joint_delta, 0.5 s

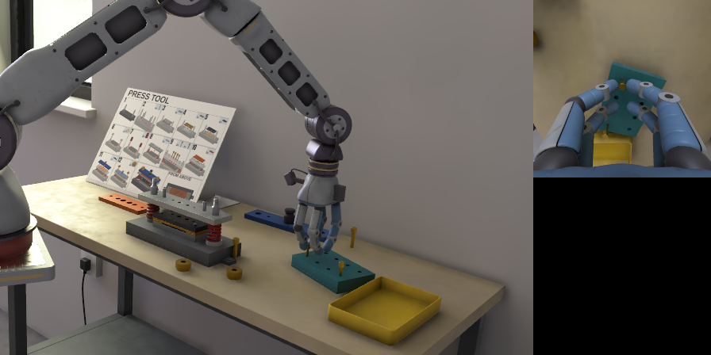R joints 12 45 89 0 46 -36, 900 -130 859, 0 0 -100, 91 41 0, 10, tips 19 -13 147, 18 14 147, -18 15 147, -18 -13 147. Torso joints 395. Camera 214 -1160 1308, 46 85 -25, 89 -46 8

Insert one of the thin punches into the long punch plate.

R500502501500496500497t500501499i500498499m500491500r500509500
